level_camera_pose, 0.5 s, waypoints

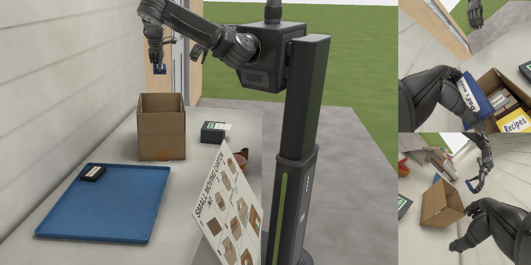R 4 393 1860, -32 93 -20, -46 -33 -82, 70, tips 13 -2 104, 17 80 105, 4 81 105, -10 82 102, -23 82 89. L -171 363 1569, 0 100 0, 10 0 -99, 81, tips 14 19 100, 18 -90 103, 3 -90 106, -10 -89 103, -24 -86 87. Base. Camera 746, 1 40 92, 100 -1 0
R501598715468593480454467418070t500500500i500500500m500500500r500500500l500500500 L457591642500600500510500401081t500500500i500500500m500500500r500500500l500500500 B500500500

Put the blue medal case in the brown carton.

Rr499501500l500501500 L456600609500600501518501402081t496476506i499520503m501518501r501510502l500500501
